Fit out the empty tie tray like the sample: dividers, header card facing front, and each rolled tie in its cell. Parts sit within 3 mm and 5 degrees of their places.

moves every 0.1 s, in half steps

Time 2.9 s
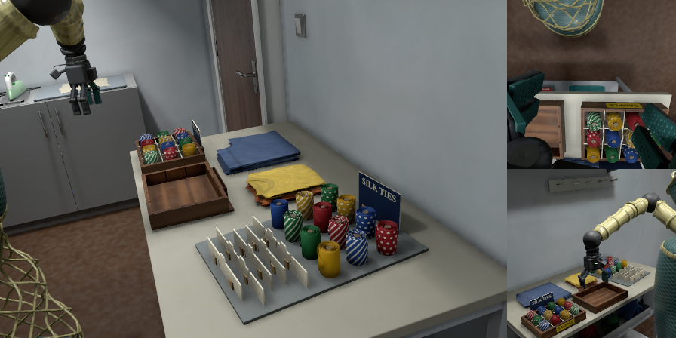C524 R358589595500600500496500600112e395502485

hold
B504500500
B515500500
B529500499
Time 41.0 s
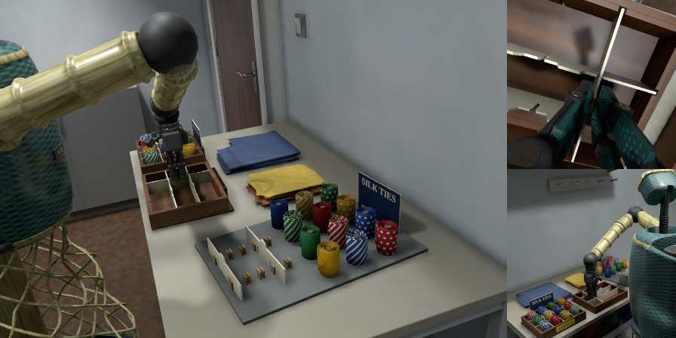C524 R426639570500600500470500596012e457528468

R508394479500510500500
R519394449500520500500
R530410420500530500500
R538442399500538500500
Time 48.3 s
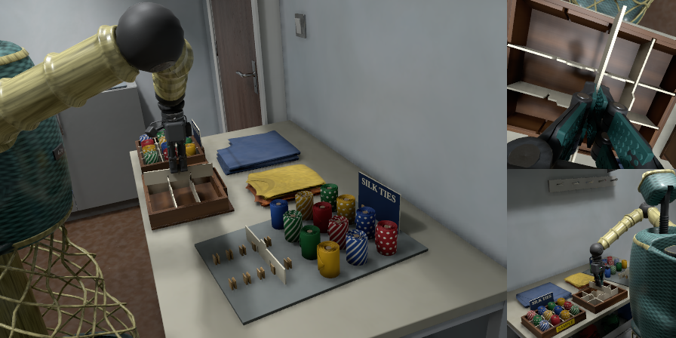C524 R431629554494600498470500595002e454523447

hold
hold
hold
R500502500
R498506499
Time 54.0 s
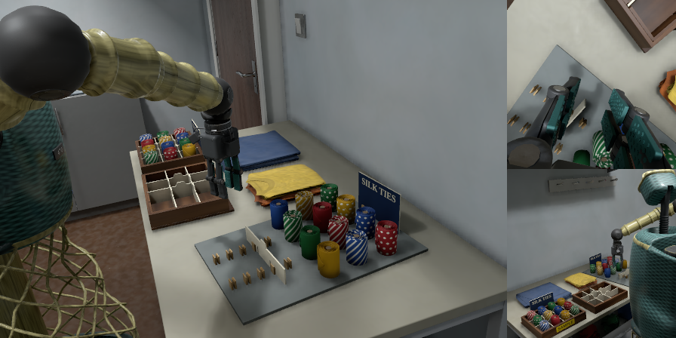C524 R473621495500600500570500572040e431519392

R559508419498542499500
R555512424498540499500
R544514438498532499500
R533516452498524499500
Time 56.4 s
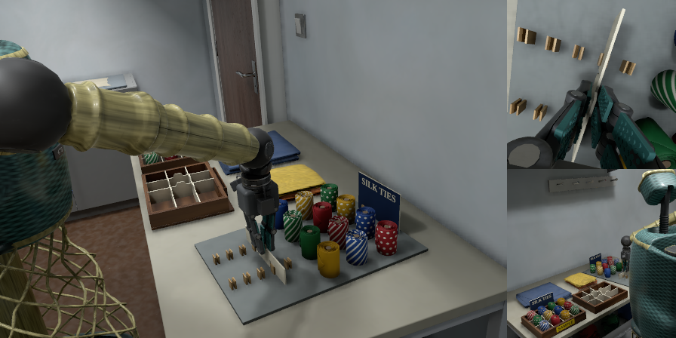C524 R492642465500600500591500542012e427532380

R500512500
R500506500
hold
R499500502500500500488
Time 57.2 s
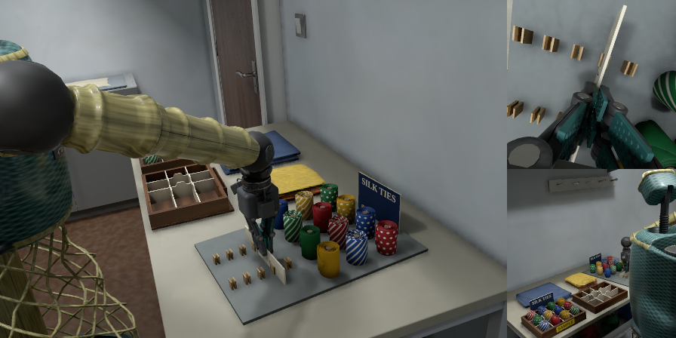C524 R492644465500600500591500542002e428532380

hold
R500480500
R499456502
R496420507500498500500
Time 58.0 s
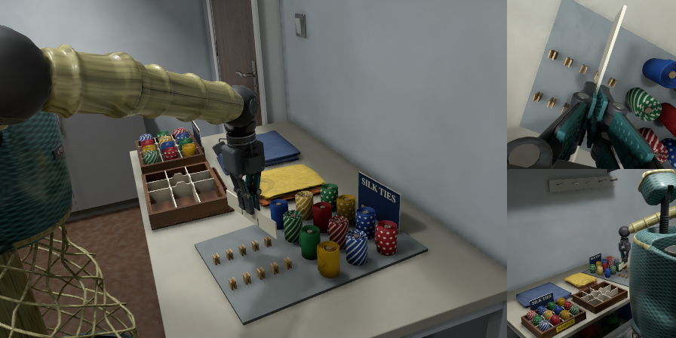C524 R485620475500600500581500558002e423522380

R440484580500456504500
R438498579500454504500
R440502580501454503500
R440504580501456503500
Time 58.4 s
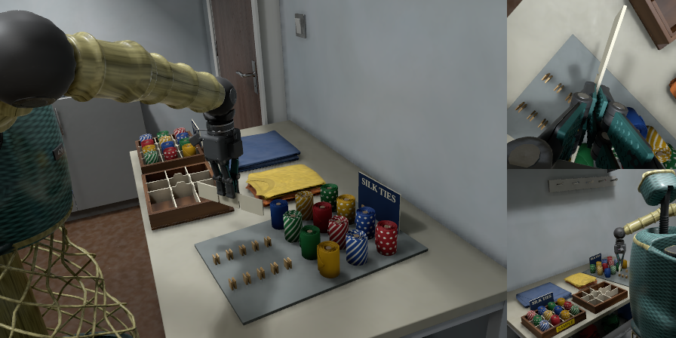C524 R472619492499600499557502582002e428519388

R440506580502456504500
R440506580502456504500
R439506578501456503500
R438504579501456503500
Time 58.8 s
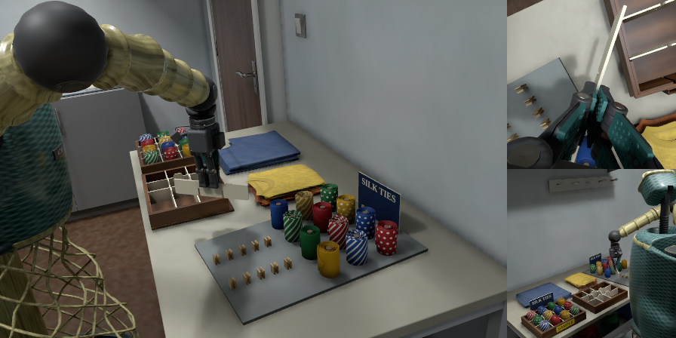C524 R459620509497600498528503596002e436518400

R440506580502456504500
R440506580502454504500
R439508578502456504500
R441512574502458504500
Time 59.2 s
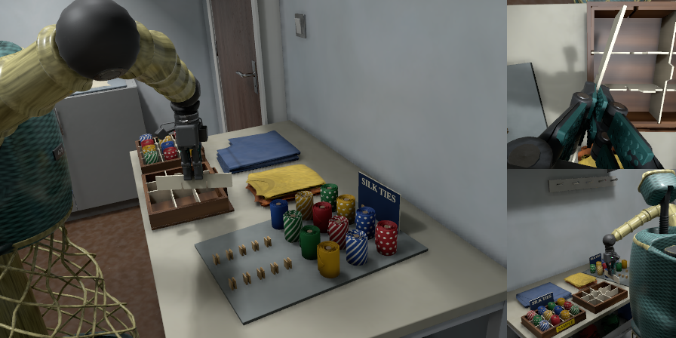C524 R446622525495600498495502600002e443518414

R445514572503460502500
R455518559503468502500
R466520545502476501500
R479520527502484501500
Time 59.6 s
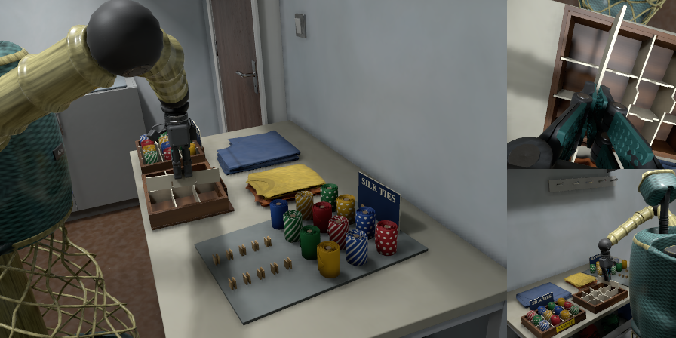C524 R438626536495600498474501597002e449520428

R487520513502490501500
R495514504
R499508502500500500500
hold
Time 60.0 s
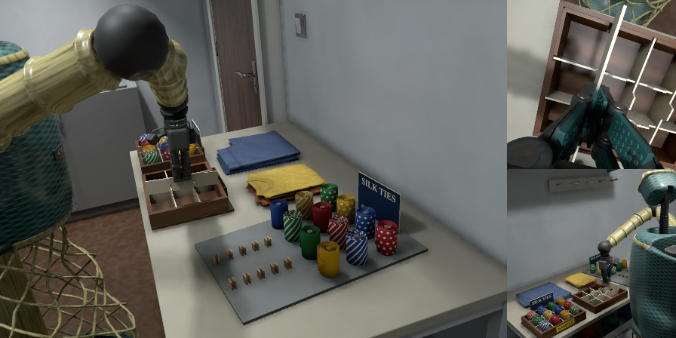C524 R436629538495600498470500595002e450522430

hold
hold
hold
R500502500
R500506500
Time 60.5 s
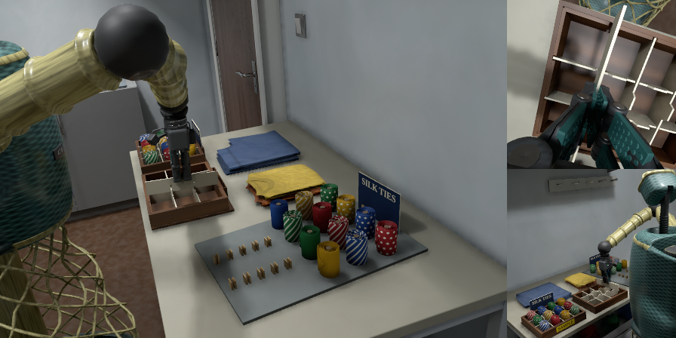C524 R436629538495600498470500596002e451522430

R500508500
R500510500
R500512500
R500512500
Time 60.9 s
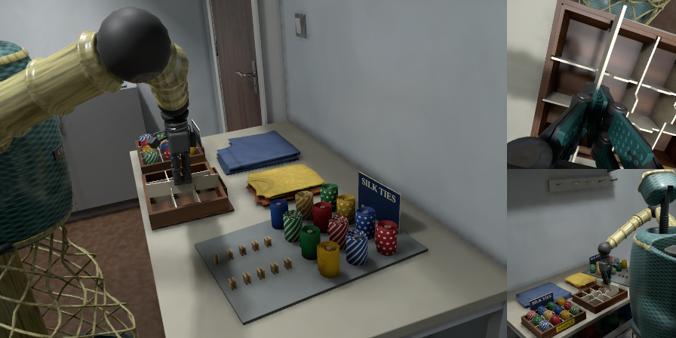C524 R436631538495600498470500596002e451524431

R500510500
R502510501
R502512501
R500512500
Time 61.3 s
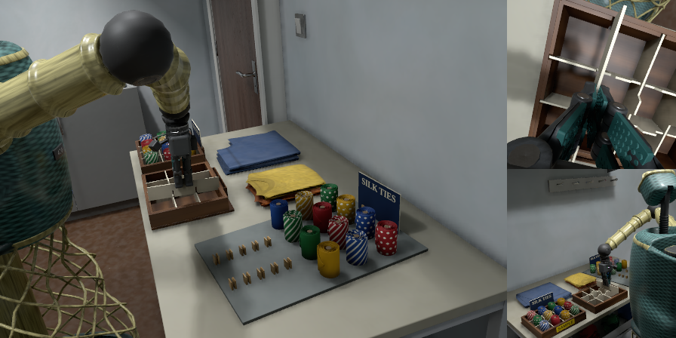C524 R437634538495600498470500596002e452525431

R500510500
R500508500
R497508501501500498500
R497508501502500497500e502506501
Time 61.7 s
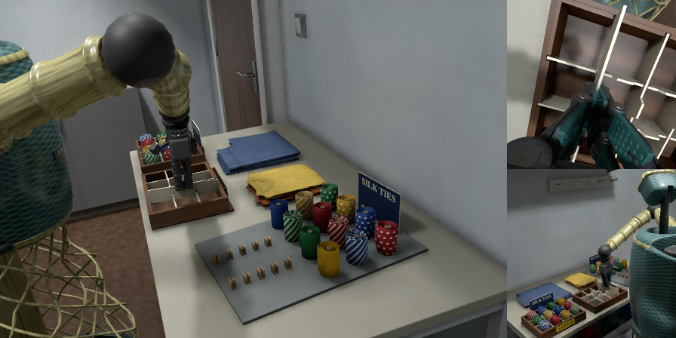C524 R436636538495600498470500596002e452526432

R497506501500500496500e503506499
R498504499500500496500e502502501
R498506499502500497500e499498502
R497506501502500497500e499498502
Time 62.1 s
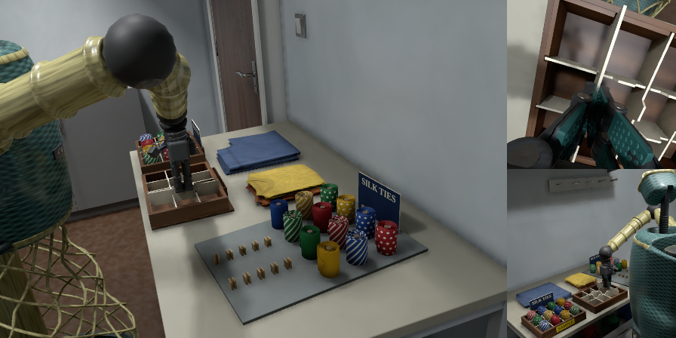C524 R436637538498600500470500596002e453526432

R497506501
R500508500499500497500
R500512500
R500512500
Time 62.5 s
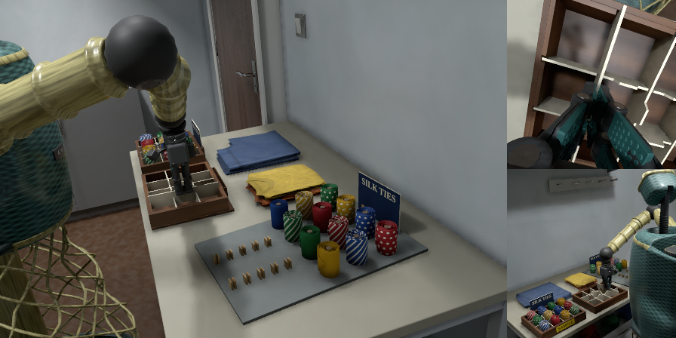C524 R436639538500600499471500596002e453527433

R500510500
R498510499
R497512501
R499512502
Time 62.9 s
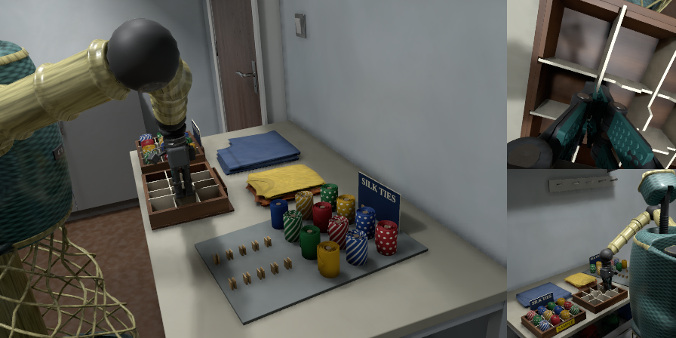C524 R436642538500600499470500596002e453528433

R500510500
R500510500
R500506500500500500510
R500502500500500500506
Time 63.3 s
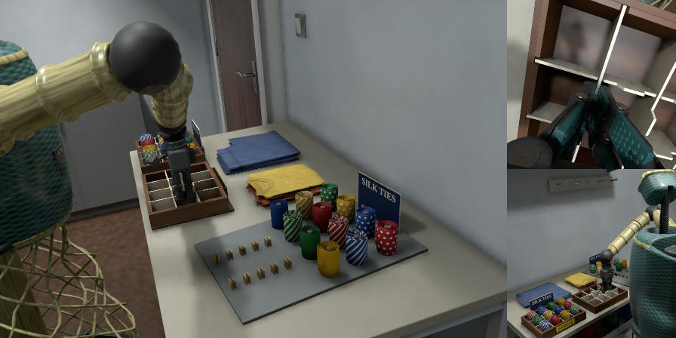C524 R436643538500600499470500596013e454529434

hold
hold
R499500502
hold
hold
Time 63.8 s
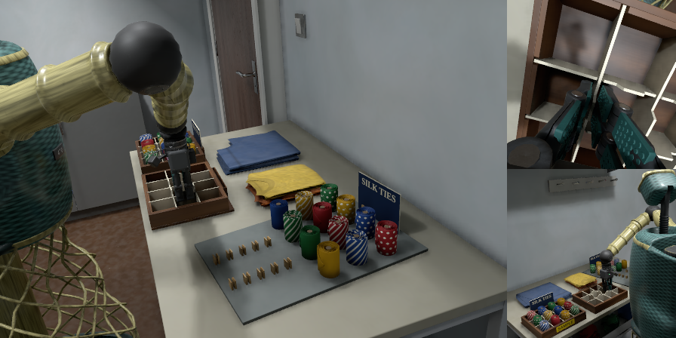C524 R436644538500600499470500596012e454529434

hold
R500480500
R503458499
R516426496500506500500
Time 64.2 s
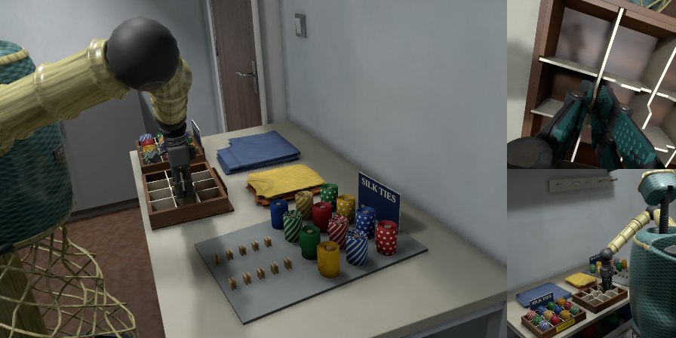C524 R436639538500600500470500596012e453527433

R536406491500512500500
R568410485500522500500
R595428478500530500500
R614450473500536500500
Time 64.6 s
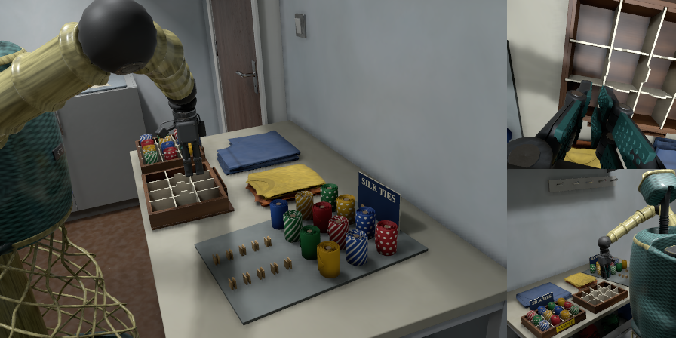C524 R449621535500600500485500599012e447518424

R621466470500538500528
R624478469500540500500
R624486469498542499500
R626490469498542499500
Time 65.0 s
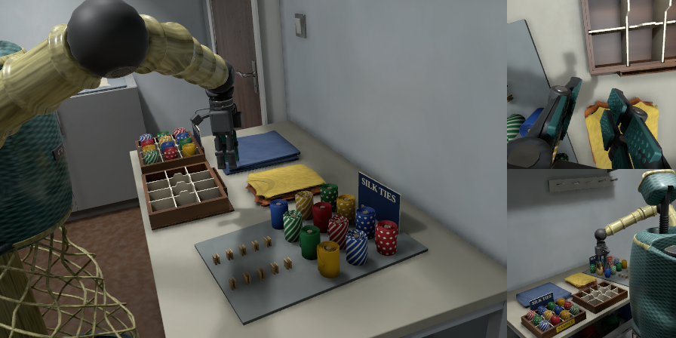C524 R475616528499600500514500599040e446519419

R625490471499540497500
R625490471499540497500
R624488469499540497500
R625488471499542497500
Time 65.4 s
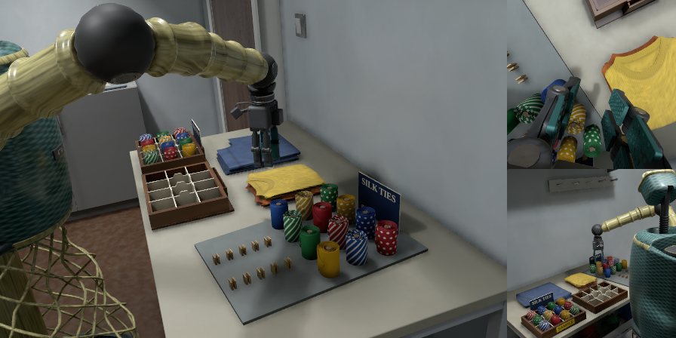C524 R502613522499600500543500590040e447521421

R625490471499542497500
R625490471499540497500
R624490469499540497500
R624490472499540497500
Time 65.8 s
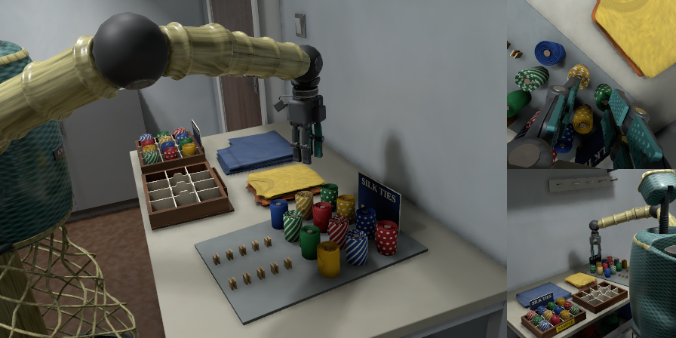C524 R529610515499600501568500573040e451526428

R624494472498542499500
R619496474498540496500
R609502475498536496500
R590506479499530497500
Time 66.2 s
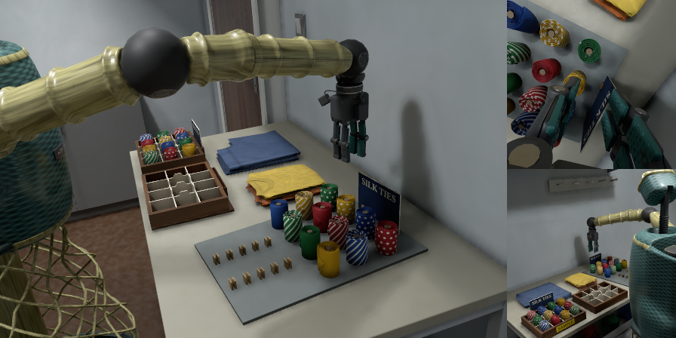C524 R554609509499600500586501551040e457534441

R568512485499522497500
R542518493498514496500
R523518497
R509514501498502499500
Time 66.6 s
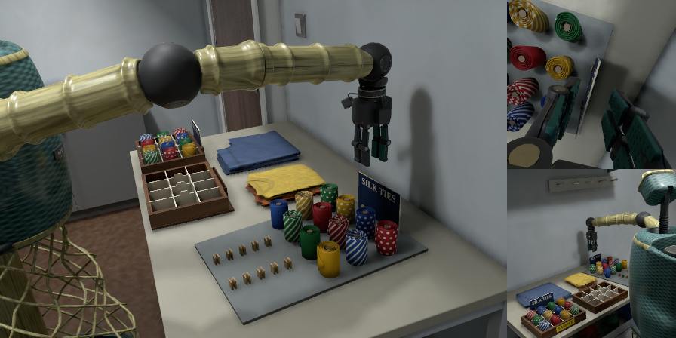C524 R564611507499600500591500541040e460541450

R502508501
hold
hold
hold
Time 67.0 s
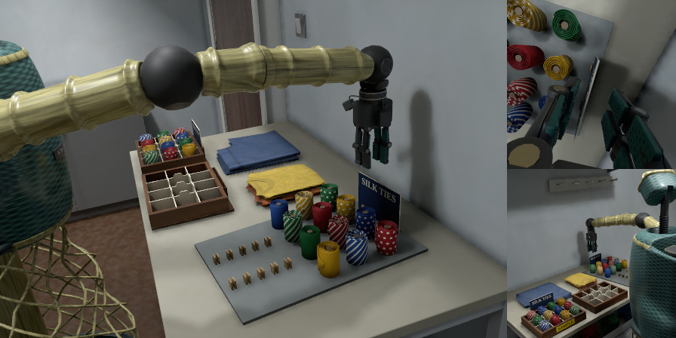C524 R565613507500600500591500540040e460542450

R504512489501500498472
R508528475
R512540465
R512546468
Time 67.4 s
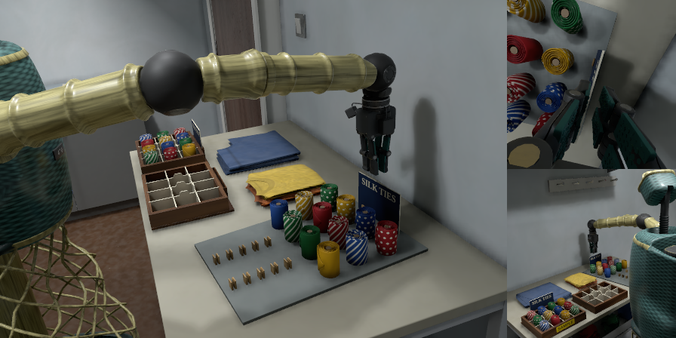C524 R566617503500600500592500540015e460544448

R507546481
R501540494
R498534499
R500528500
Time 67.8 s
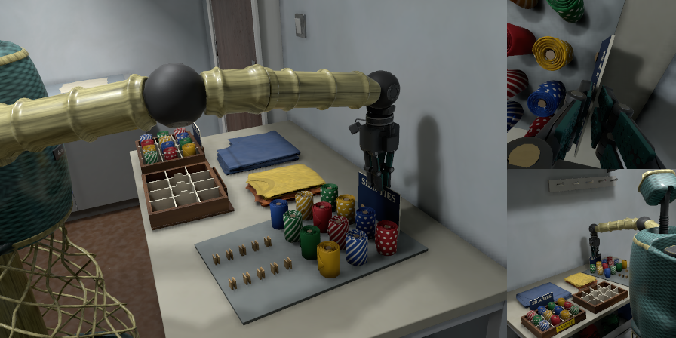C524 R567627499500600500592500540012e461550447

R500518500
R499508502
R499502502
R499500502498500499488
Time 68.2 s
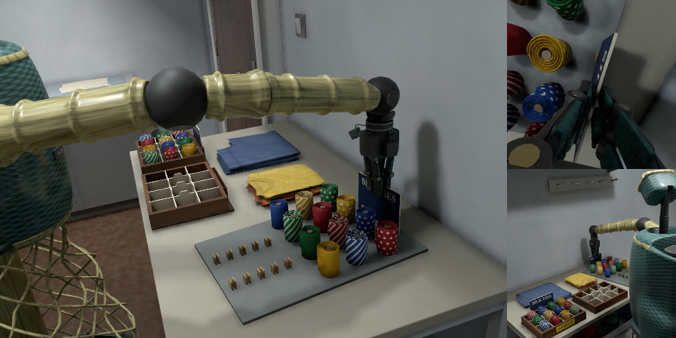C524 R567630499500600500592500540012e461551447

R500500500
hold
hold
hold
hold
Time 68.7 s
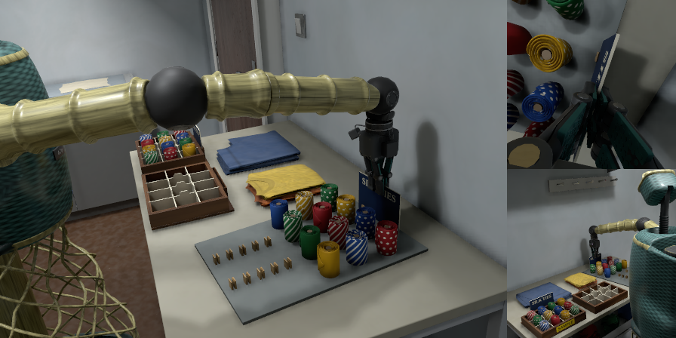C524 R567630499501600500591500541002e461551447

R500478500
R497452501
R489414507502502501500
R474390517
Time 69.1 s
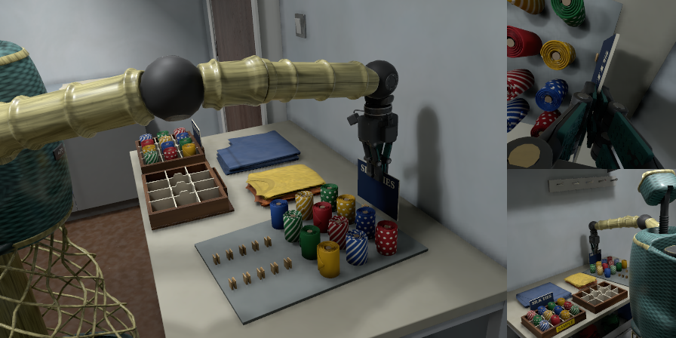C524 R566617500500600500592499540002e460546446

R445396532500502500500e478416470
R416420550502504501500e473414460
R396452561
R387478567502502504500
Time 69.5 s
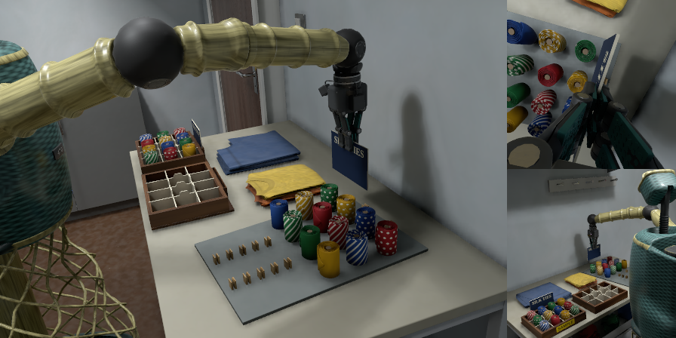C524 R547602511501600501592499538002e455528438

R384498568502504504500
R383506570
R380510570503504502500
R380510570
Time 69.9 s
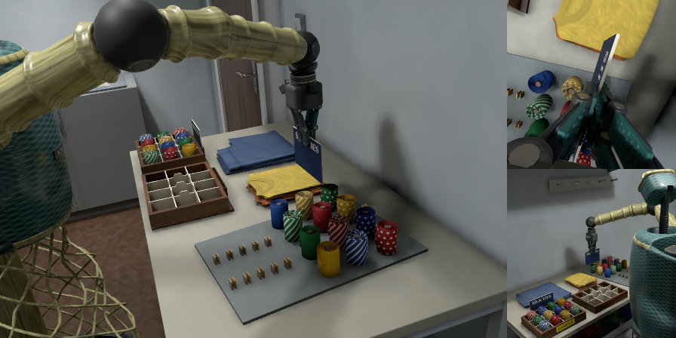C524 R526603524501600502593499536002e450519433

R380512570502502504500e487466506
R382512571502504504500
R382512571
R380512570503504502500
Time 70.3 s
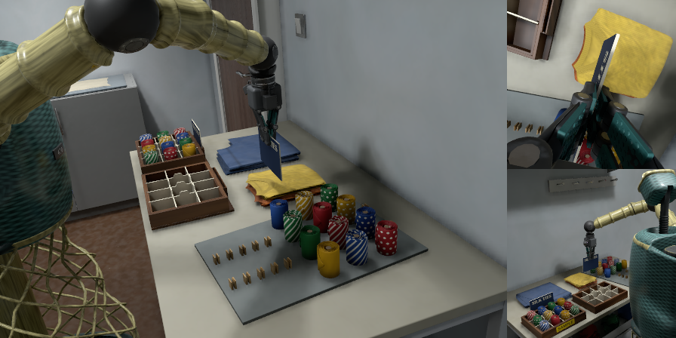C524 R497606540500600503594499533002e447512435

R381512569
R380514570502502504500
R385518571502504504500
R392520566e496478549
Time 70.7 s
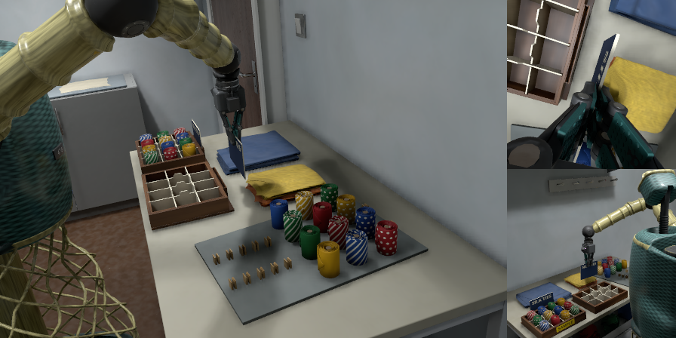C524 R473609554499600504595500531002e446507443

R410522553502502501500e497482547
R430524542502502501500e500492539
R456524527e503502525
R477522514e504506516
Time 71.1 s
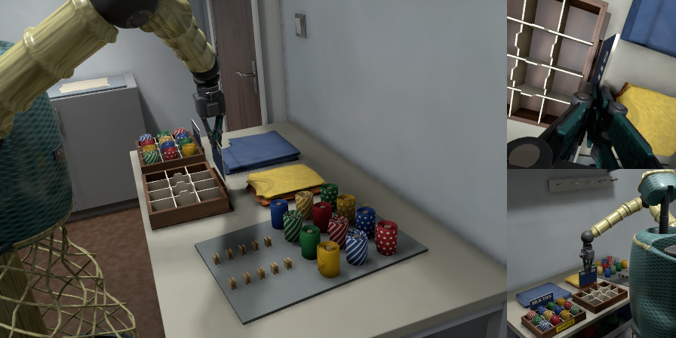C524 R460614562499600505596500530002e446504451

R490516505e505506508
R496510502e503504502
Re502502501
hold
hold
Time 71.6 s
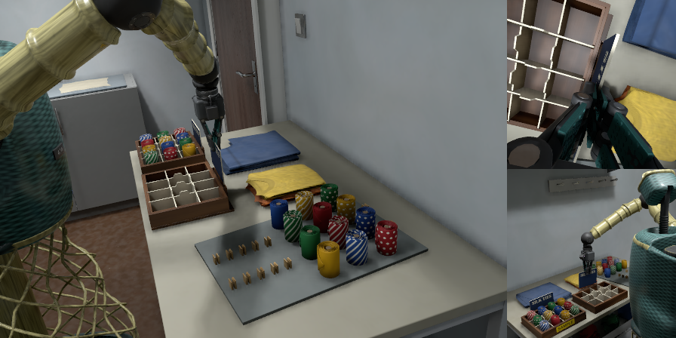C524 R459616562499600505595500530002e447505453

hold
R500504500
R499508497
R499510497502500501500
R500510500
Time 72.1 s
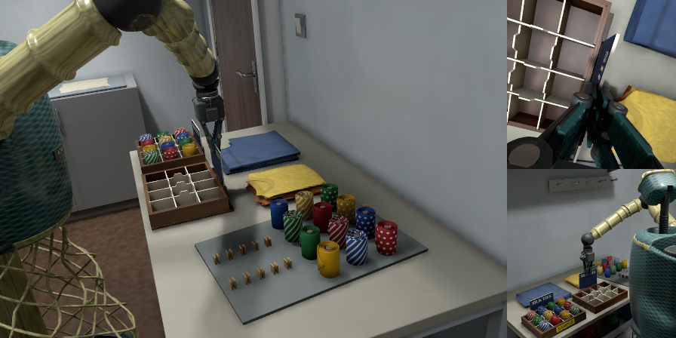C524 R459617562498600505595500530002e447506452

R500510500
R500510500
R499510497
R499510497
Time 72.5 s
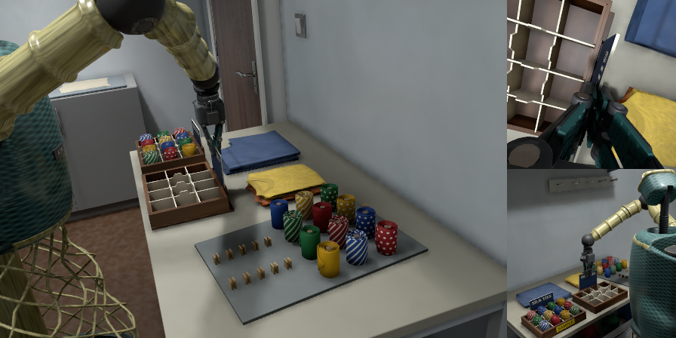C524 R459620562498600506595500530002e448507452

R501510498
R500510500498500499500
R499508502496500500500
R498506503496500500500
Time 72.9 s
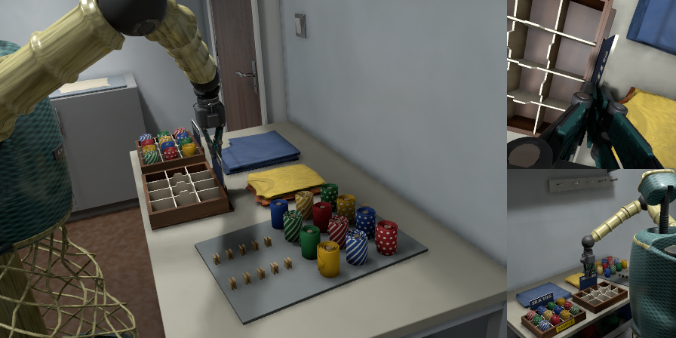C524 R459622561498600505596500530002e448508454

R499504506497500498500
R500506504497500498500
R498506503497500498500
R498506503496500500500
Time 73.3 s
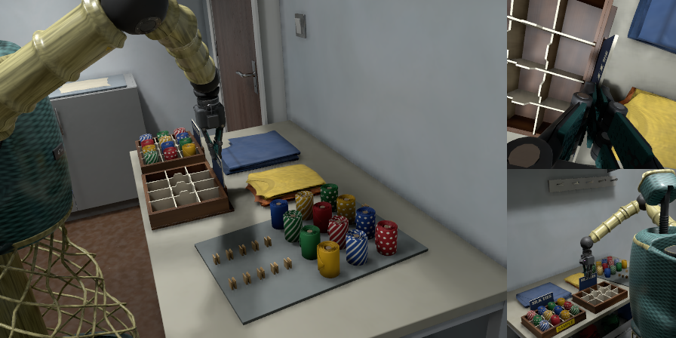C524 R459623562499600502596500530002e448507457

R497504505
R497506505498500499500
R499508502498500499500
R500510500
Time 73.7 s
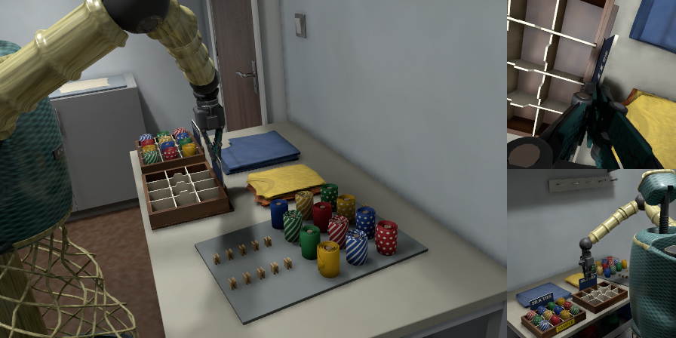C524 R459624563500600500596500530002e448508459

R500510500
R500510500
R500510500
R500512500
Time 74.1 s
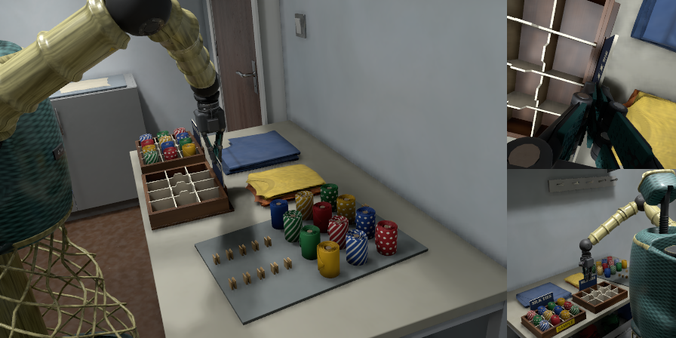C524 R459627563500600500596500530002e449509460

R500512500
R500510500
R499510502
R500514500500500500510
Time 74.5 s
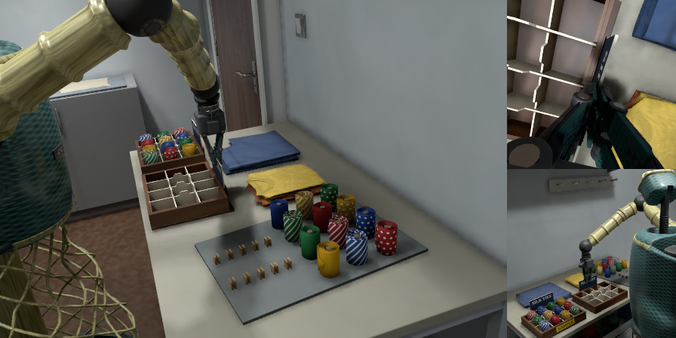C524 R459628563500600499596500530002e449509462

R500500500500500500506
hold
hold
hold
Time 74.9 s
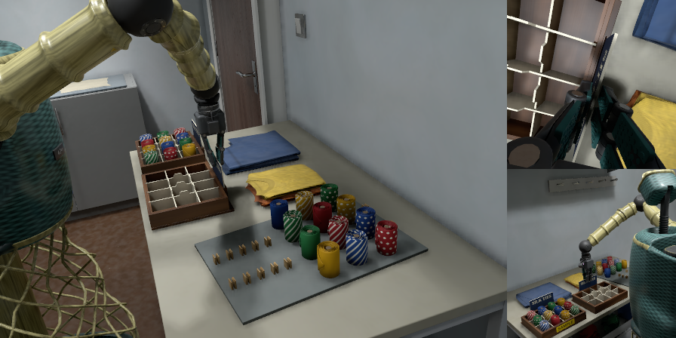C524 R459628563500600498596500529012e449509462

hold
hold
hold
hold
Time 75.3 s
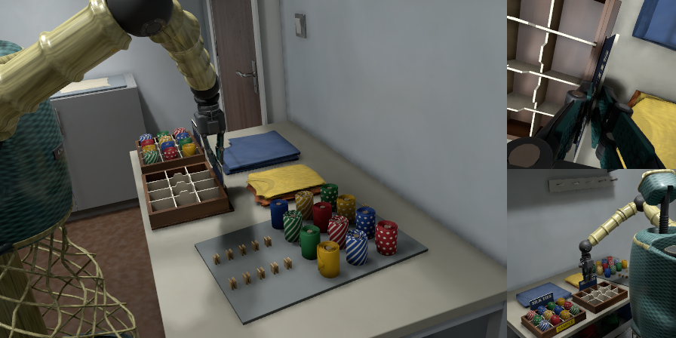C524 R459628563500600499596500529012e449509461

hold
hold
hold
hold
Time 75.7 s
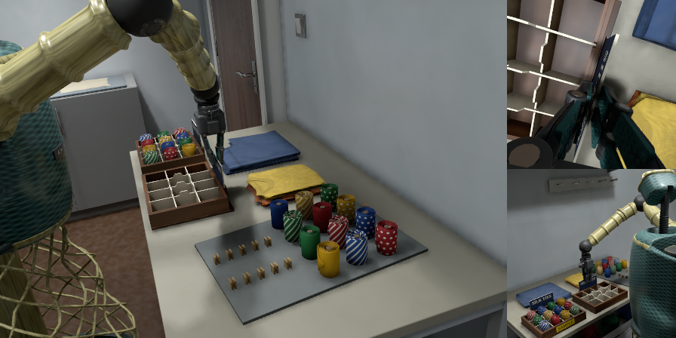C524 R459628563500600499596500530012e449509461

hold
hold
hold
R500500500
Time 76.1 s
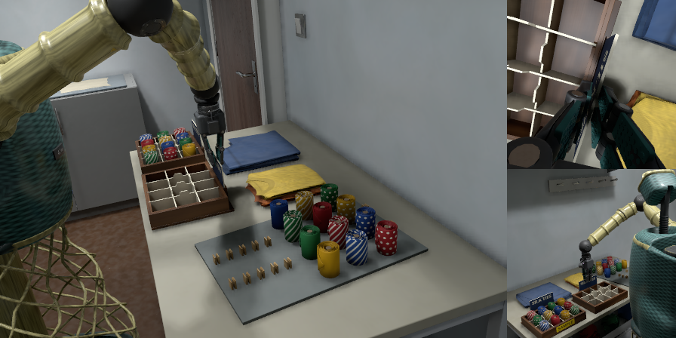C524 R459628563500600499596500530012e449509461

R500488500
R500468500
R514446485
R535434458500498500500
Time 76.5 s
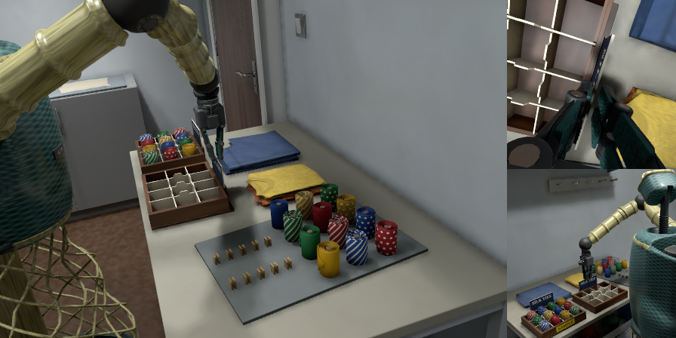C524 R460622562500600499596500530012e448507459

R560440428500496500500
R577466407500496500500
R585492397499496502500
R587504394499496502500
